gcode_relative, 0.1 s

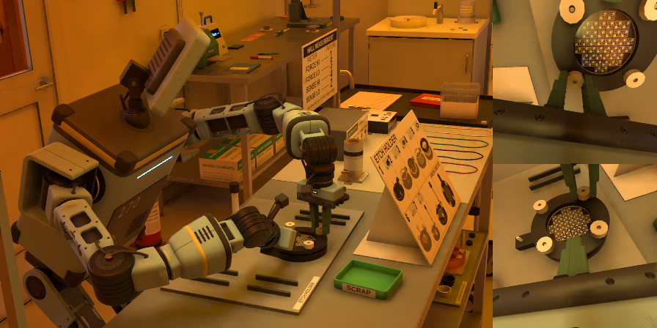R 572 -44 55, 10 82 -56, 99 -11 1, 0. L 613 58 57, 0 -1 -100, -96 27 0, 22. Base. Camera 1175 -1488 832, -42 84 -34, 90 43 -5

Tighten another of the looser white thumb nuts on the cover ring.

T2 G91 G1 X0.0 Y0.0 Z0.0 A0.0 B0.1 C-12.2 S0.0
